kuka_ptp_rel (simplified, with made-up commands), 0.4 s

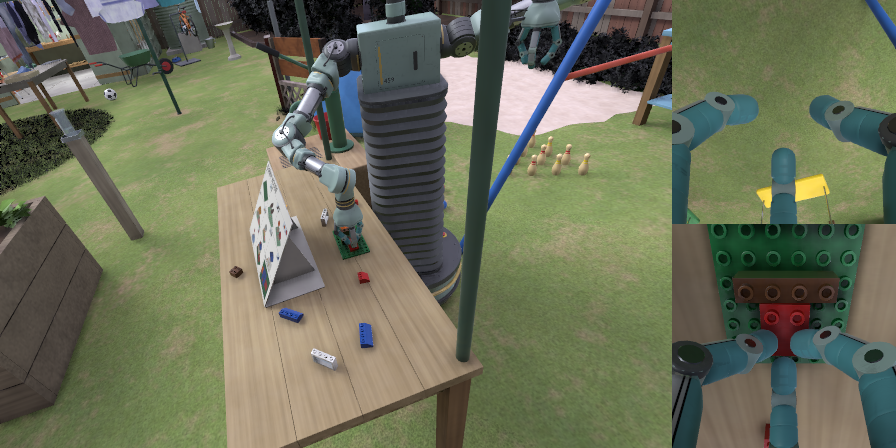R joints 55 36 -73 83 -147 98 120, 517 -231 40, 0 0 -100, 26 96 0, 11, tips 0 -14 146, 12 7 145, -12 7 146. L joints 148 72 -115 125 -108 133 -148, 306 360 469, 0 0 -100, -88 -47 0, 40, tips 0 28 147, 24 -14 147, -24 -14 147. Torso joints 421. Base. Camera 1417 -139 802, -79 -12 -60, -2 99 -16

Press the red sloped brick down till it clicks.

R: PTP_REL {A1 -0.92, A2 -0.82, A3 0.12, A4 -1.86, A5 -0.08, A6 -1.39, A7 -0.31}
R: GRIP(12.3)
L: PTP_REL {A1 -0.19, A2 -0.17, A3 -0.03, A4 -0.21, A5 0.03, A6 -0.17, A7 0.00}
L: GRIP(39.8)
